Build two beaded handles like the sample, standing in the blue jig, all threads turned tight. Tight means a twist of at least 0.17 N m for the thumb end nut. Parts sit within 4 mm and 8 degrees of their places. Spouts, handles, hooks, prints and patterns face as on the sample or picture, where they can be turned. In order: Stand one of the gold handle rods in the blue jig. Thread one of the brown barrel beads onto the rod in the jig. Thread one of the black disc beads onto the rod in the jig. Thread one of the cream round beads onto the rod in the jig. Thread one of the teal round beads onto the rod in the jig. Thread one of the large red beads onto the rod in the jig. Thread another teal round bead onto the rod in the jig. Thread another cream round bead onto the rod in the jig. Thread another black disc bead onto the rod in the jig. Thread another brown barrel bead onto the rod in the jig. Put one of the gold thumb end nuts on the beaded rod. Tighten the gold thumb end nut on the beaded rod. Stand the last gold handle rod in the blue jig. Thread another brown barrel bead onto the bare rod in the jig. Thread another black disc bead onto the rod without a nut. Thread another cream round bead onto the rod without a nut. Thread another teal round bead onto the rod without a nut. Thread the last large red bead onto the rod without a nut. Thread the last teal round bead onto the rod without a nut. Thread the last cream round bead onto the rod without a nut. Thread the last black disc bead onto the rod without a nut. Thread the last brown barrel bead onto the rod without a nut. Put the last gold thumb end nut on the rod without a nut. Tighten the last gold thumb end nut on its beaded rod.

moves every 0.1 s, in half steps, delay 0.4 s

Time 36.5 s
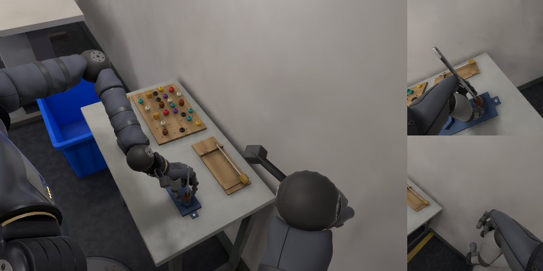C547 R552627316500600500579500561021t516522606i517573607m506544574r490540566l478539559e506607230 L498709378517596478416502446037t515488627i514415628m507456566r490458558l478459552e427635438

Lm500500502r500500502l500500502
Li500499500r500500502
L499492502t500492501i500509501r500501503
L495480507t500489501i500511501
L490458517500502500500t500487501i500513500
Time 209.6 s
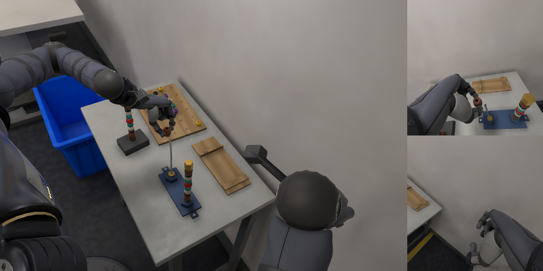C547 R552627316500600500579500561021t516522606i517573607m506544574r490540566l478539559e506607230 L482664405528593475433500426010t515472624i515438625m507455562r490457556l478458550e395639453

L502508497
L500510500
L499516502
L499530502
L500544500
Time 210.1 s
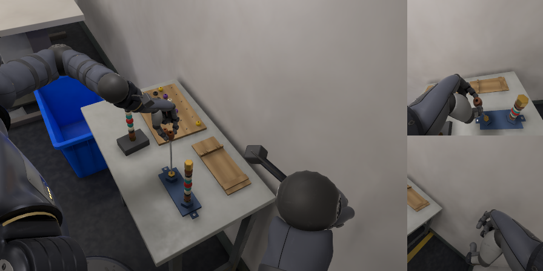C547 R552627316500600500579500561021t516522606i517573607m506544574r490540566l478539559e506607230 L484665401527593475433500426010t515472624i515438625m507455562r490457556l478458550e399640451

L500566500
L500582500e481534492
L498590499e480534490
L499588502e481536489
L498590499e482540484
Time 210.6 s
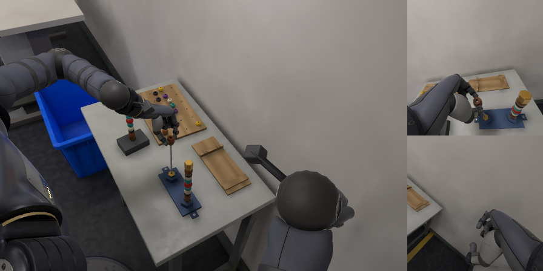C547 R552627316500600500579500561021t516522606i517573607m506544574r490540566l478539559e506607230 L484673402528593475433500426010t515472624i515438625m507455562r490457556l478458550e396646450

L498588499e484538484
L498574499e488530486
L500560500
L500540500
L500522500
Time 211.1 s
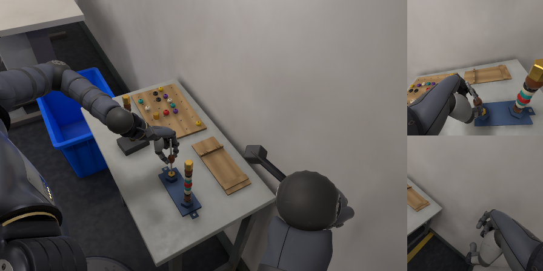C547 R552627316500600500579500561021t516522606i517573607m506544574r490540566l478539559e506607230 L484697401527593474433499426010t515472624i515438625m507455562r490457556l478458550e391656447

L500508500
hold
hold
Lt501493498i501506498
Lt500503501i500493502m500500502
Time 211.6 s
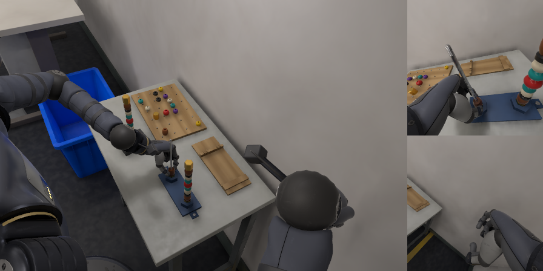C547 R552627316500600500579500561021t516522606i517573607m506544574r490540566l478539559e506607230 L484709402528593475433500426010t515472624i515438625m507455562r490457556l478458550e390660445

Lt500517502i499477502m500502504r500501502l500501501
Lt499532501i498468501m500502507r500502506l501502503
Lt500535498i500467497m500502508r500501506l501503505
Li501478496m500500507r500501504l501502507
L500500500t501511497m500499505r500500502
Lt500504499r500500502
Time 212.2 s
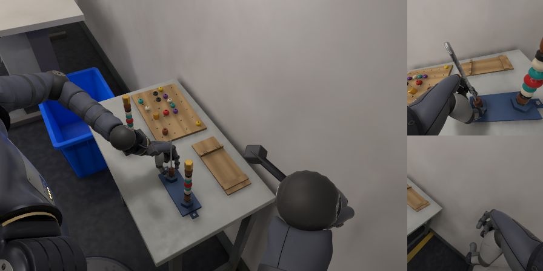C547 R552627316500600500579500561021t516522606i517573607m506544574r490540566l478539559e506607230 L484709401528593475433500426037t515488627i514416628m507457567r490458558l478459552e390660445

Lr500500502l500500502
Lr500500502
hold
Lr500501501
Lr500501501
L498492503t500492501i500508501r500501501
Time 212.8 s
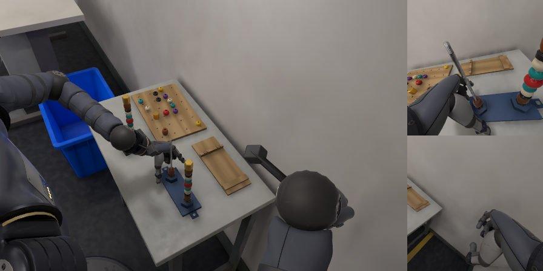C547 R552627316500600500579500561021t516522606i517573607m506544574r490540566l478539559e506607230 L484710401528593475433500426071t515512623i515396624m507456574r490459565l478461560e390660445

L494480508t500489501i500512501
L490462525502498501500t500487500i500511500
L486446547502494501500t500489496i500506498
L488440568500492503500t500488490i500508488e475450529
L492442583502490504500t501487484i501512482e475446529
L495446590502488504500t501490487i501510485e474450523
L495448590502488504500t501489492i501509493
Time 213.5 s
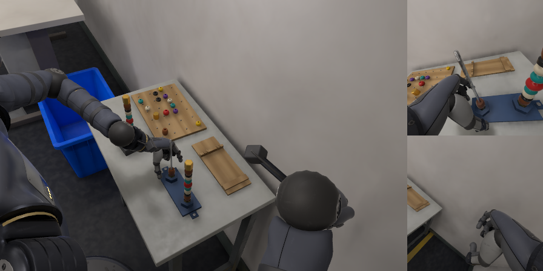C547 R552627316500600500579500561021t516522606i517573607m506544574r490540566l478539559e506607230 L483704405528593476434500425051t515499624i515410626m507456574r490460566l478461560e387656448

L494452591504488505500t499499499i499499501
L491460595504488505500t500494498i500504498m500500497r500500498l501499498
L489470598502488504500t501497499i501504499m499500500r500500501l501500500
L487482601502486504500i501503499r500500501
L484498602502486504500t500502500r500500501l500500501e477478505
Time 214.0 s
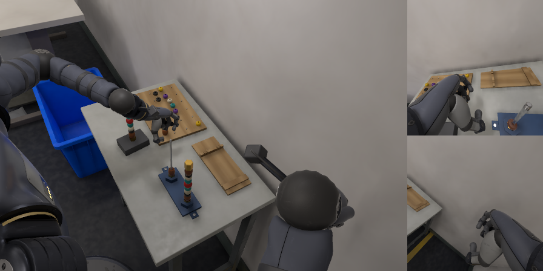C547 R552627316500600500579500561021t516522606i517573607m506544574r490540566l478539559e506607230 L481690425527594479441499419027t516482608i516424608m507456574r490460566l478461560e381645453

L481512599503486502500t500500499i500502499m500500499r500500499l500500499
L478524597503486502500t499500500i500502500m501500500r500500499l500499500
L474538592502488501500i500502500l501500500
L473546589502488501500t500497499i500504499m500500498r500500498l500500499
L475550587502488501500t501499500i500499500m500500501r500500501l500501500
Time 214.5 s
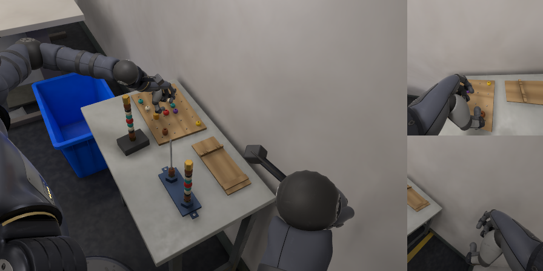C547 R552627316500600500579500561021t516522606i517573607m506544574r490540566l478539559e506607230 L478684455525596485452499412022t517479606i517428608m506456574r490460566l479461560e373637455

L476552586502488501500i500499500m500500501
L474552585502488501500l500500501e501506498
L475550583503488502500
L476548581503488502500
L479546564502490501500
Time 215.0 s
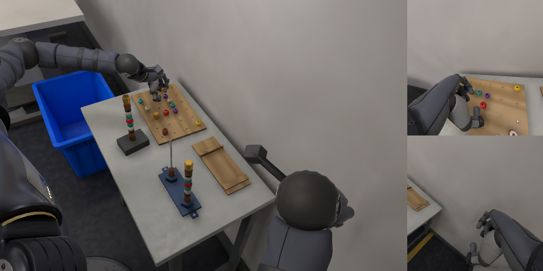C547 R552627316500600500579500561021t516522606i517573607m506544574r490540566l478539559e506607230 L471695480525596489463499407018t517476606i517431607m506456574r490460565l479461559e369639454

L487540535
L496526512
L499510504
hold
hold
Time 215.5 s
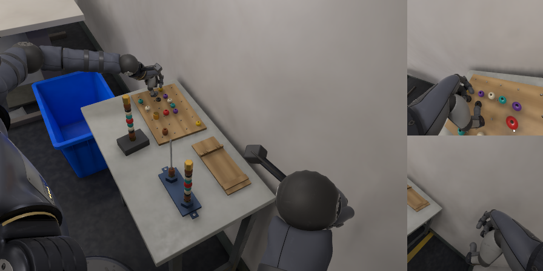C547 R552627316500600500579500561021t516522606i517573607m506544574r490540566l478539559e506607230 L465707499524597492471499404019t517477606i517430607m506456574r490460566l479461560e372642454

hold
L500514500
L500530500
L498540499
L500542500
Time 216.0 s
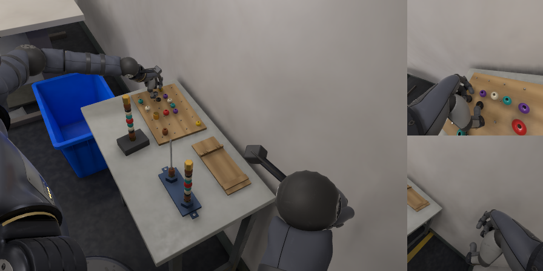C547 R552627316500600500579500561021t516522606i517573607m506544574r490540566l478539559e506607230 L465711501525597493472500404019t517477606i517430607m506456574r490460566l478461560e373643453

L500534500
L501520498
L500508500
hold
hold
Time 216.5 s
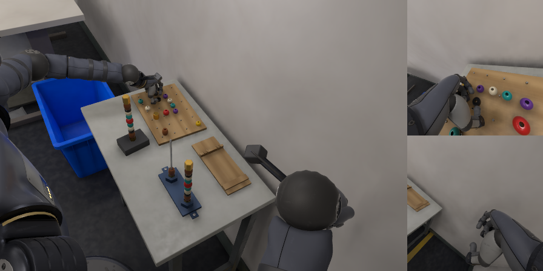C547 R552627316500600500579500561021t516522606i517573607m506544574r490540566l478539559e506607230 L465720501525597492472500404019t517477606i517430607m506456574r490460566l479461560e375647452

Lt500496500i500504500
Lt500495500
Li500504500
Li500504500
Lt500498500i500504500
Lt500498500i500504500
Li500502500
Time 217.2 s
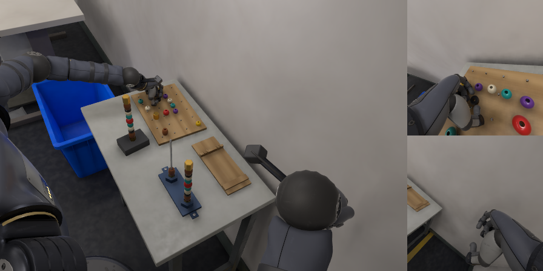C547 R552627316500600500579500561021t516522606i517573607m506544574r490540566l478539559e506607230 L465721501525597493472500404013t517473606i517433607m506456574r490460566l479461560e375648452

Lt500500499m500500499r500500499l500500499
L500498500t500498498i500503498m500500497r500500497l501500497
L500484500e497488505
L500464497t501497499i501504498m500500497r500500497l501499497e491480509
L500436493i501504499m500500497r500500497l501500497e479468509
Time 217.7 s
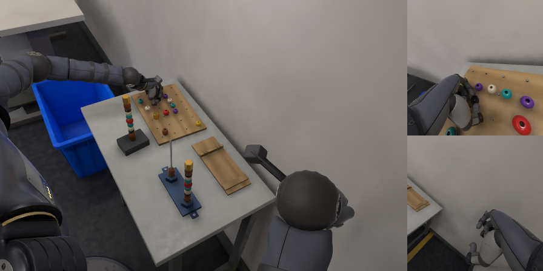C547 R552627316500600500579500561021t516522606i517573607m506544574r490540566l478539559e506607230 L465721501525597493472500404010t517471607i518437608m506456574r490460566l478461560e375648452

L503414482500502500500m500500497r500500497l500500498
L506404465500504500500m500500497r500500497l500500498
L509410445500508500500m500500497l500499498
L515426427500510500500
L517440414500512500500t499498499m500500497r500499498l500499499
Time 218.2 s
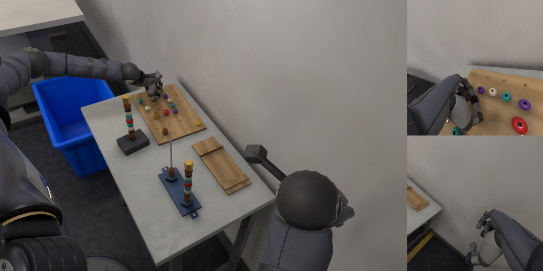C547 R552627316500600500579500561021t516522606i517573607m506544574r490540566l478539559e506607230 L465714500525597493472500404008t518470606i518437607m507456570r490460562l479460556e373644453

L519454405497514500500e495484504
L519464401497514500500e500490503
L520470399500514500500m500499500r499499499l500499499e509498501
L520470399500514500500e516498502
L520468399499514502500e522498503
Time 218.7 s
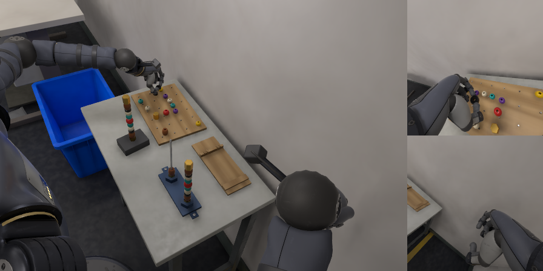C547 R552627316500600500579500561021t516522606i517573607m506544574r490540566l478539559e506607230 L468692484524597492465501406008t518470606i518437608m507456566r490460559l479460553e367637455

L519468398499514502500e530502502
L519470398499514502500e535502503
L520468399498514499500e542504500
L520470399498514499500e550502499
L519470398500514500500
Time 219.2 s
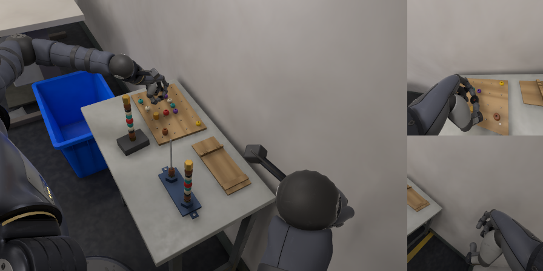C547 R552627316500600500579500561021t516522606i517573607m506544574r490540566l478539559e506607230 L473682454523597488452500412008t517470606i518437608m507455565r490458557l478458552e372636456

L519470398500514500500
L520468399499514502500
L519470401499514502500
L518474410500514500500e572494485
L511492437
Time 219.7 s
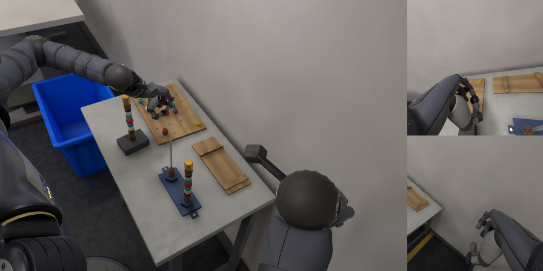C547 R552627316500600500579500561021t516522606i517573607m506544574r490540566l478539559e506607230 L478674426521597485442501419008t517470606i518437608m507455565r490458557l478458552e386637455

L506506467500504500500
L502512487
L500506497497502500500
hold
L500500500500500500500
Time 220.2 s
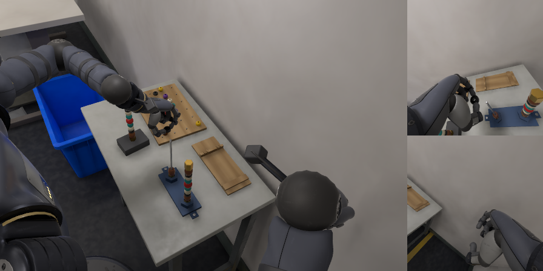C547 R552627316500600500579500561021t516522606i517573607m506544574r490540566l478539559e506607230 L482668404519597483434500425008t517470606i518437608m507455565r490458557l478458552e401637451

hold
hold
hold
L503500495
L508502489
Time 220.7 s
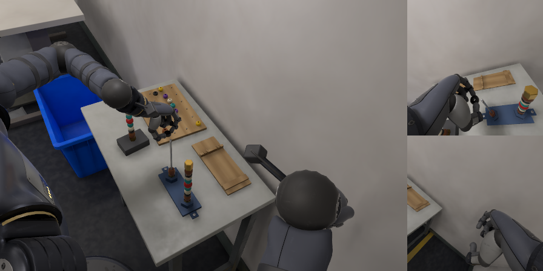C547 R552627316500600500579500561021t516522606i517573607m506544574r490540566l478539559e506607230 L482670404519597482433500426008t517470606i518437608m507455565r490458557l478458552e401638451

L512502487
L511502488
L507504493
L502508497
L500512500
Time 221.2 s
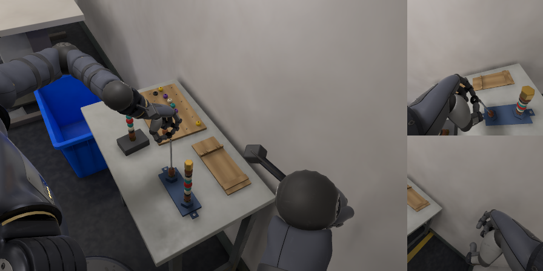C547 R552627316500600500579500561021t516522606i517573607m506544574r490540566l478539559e506607230 L484670402519597482433500426008t517470606i518437608m507455565r490458557l478458552e404638450

L497518500
L499536502
L500554500
L500574500e486530495
L500588500e483536493
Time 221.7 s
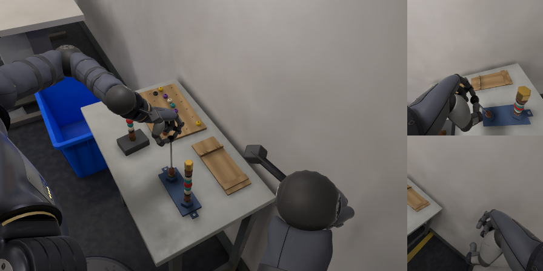C547 R552627316500600500579500561021t516522606i517573607m506544574r490540566l478539559e506607230 L485673401519597482433500426008t517470606i518437608m507455565r490458557l478458552e405640449

L500594500e484542488
L498592499e485542487
L498580499e487536488
L500566500e488528489
L500544500t501499499r500499500e493518493
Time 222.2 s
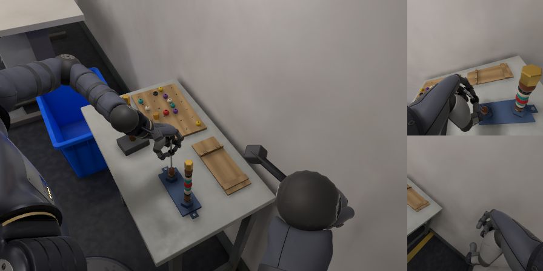C547 R552627316500600500579500561021t516522606i517573607m506544574r490540566l478539559e506607230 L485693401519597482433499426008t517470606i518437608m507455565r490458557l478458552e401649447

L500526500
L500512500
hold
hold
Lt500499500
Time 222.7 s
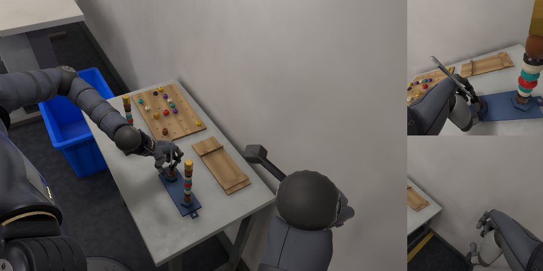C547 R552627316500600500579500561021t516522606i517573607m506544574r490540566l478539559e506607230 L485708400519597482433499426009t518470606i518437608m507455565r490458557l478458552e399655445

Lt500501504i499500505
Lt501512513i497486515m500501503r500500501l500501501
Lt498527518i497468517m500501505r500500502
Lt497537512i498462509m500500506r500502506l501502505
Lt499529503m500500506r500501504l501501503
Lt499515498m500500505l500501502
Lt499506498i501497499r500500502l500500502
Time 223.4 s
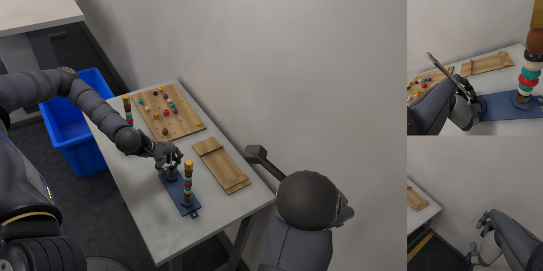C547 R552627316500600500579500561021t516522606i517573607m506544574r490540566l478539559e506607230 L485709401519597482433500426020t519477616i516428620m507456566r490458558l478459552e399656445

hold
Lt499501500r500500502
Lr500500502l501500502
hold
hold
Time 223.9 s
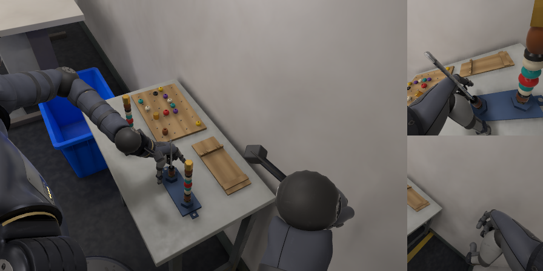C547 R552627316500600500579500561021t516522606i517573607m506544574r490540566l478539559e506607230 L485709401519597482433500426070t516511623i515396624m507456574r490459563l478461556e399656445

Lr500501501
hold
L497498500t500496501i499504501
L491490509t500489501i499512501
L485478521t500485501i500512500
L482464546t500487500i500508499
L483454569503500500500t500488500i500509499
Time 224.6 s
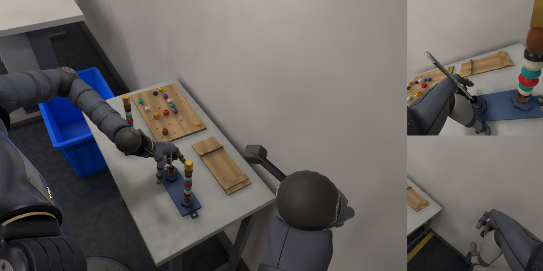C547 R552627316500600500579500561021t516522606i517573607m506544574r490540566l478539559e506607230 L485709401519597482433500426070t515512623i516397625m507456574r490460566l479461559e399656445

L493450586t500487500i500512500e455446532
L503452593504502501500t500487500i500513500
L505454597t500489500i500512500
L505458597503500502500t500491500i500505500
L502464600503498500500t500499500i500505500
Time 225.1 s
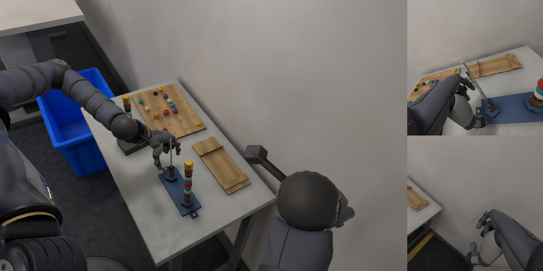C547 R552627316500600500579500561021t516522606i517573607m506544574r490540566l478539559e506607230 L481701412519597484433501426042t515492624i515415625m507456574r490460566l479461559e389647451

L500474603501496498500t500498500
L496488605500496497500i500503500r500500499
L496498605498494496500t501493499i501507499m500500497r500500497l500500498e472482505
L492512605496492495500t500498500i500502500m499500500r500499500l500501500e476488503
L488522602496492495500i500498500r500500501l500500501e480496500
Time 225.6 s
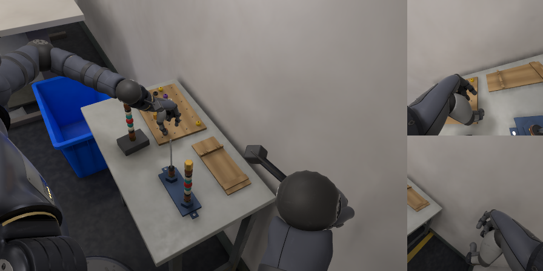C547 R552627316500600500579500561021t516522606i517573607m506544574r490540566l478539559e506607230 L482690439519597486433502426022t515479625i515428625m507456574r490460566l479461559e380637455

L485534600495492494500m500500502e488504499
L485538600495490494500
L485540600495490494500
L486538598495490494500
L485540593495490494500
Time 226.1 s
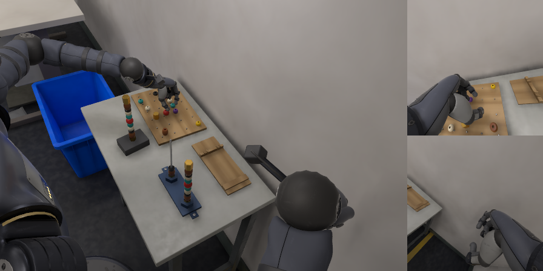C547 R552627316500600500579500561021t516522606i517573607m506544574r490540566l478539559e506607230 L481692467523596484438502422018t515476624i515431625m506456574r490460566l479461559e373635456

L486538586495492494500
L490536559496494495500
L496530529
L499518509500498500500
hold
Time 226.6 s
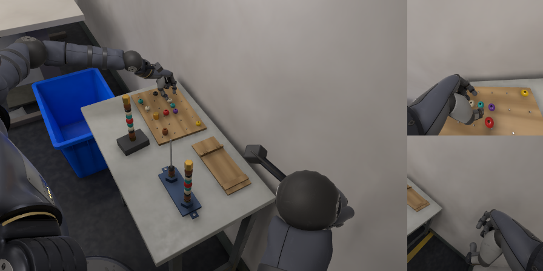C547 R552627316500600500579500561021t516522606i517573607m506544574r490540566l478539559e506607230 L477703493530593481445500417019t515477625i515429625m506456575r490460566l479461560e376639455

hold
hold
L500500500
hold
hold
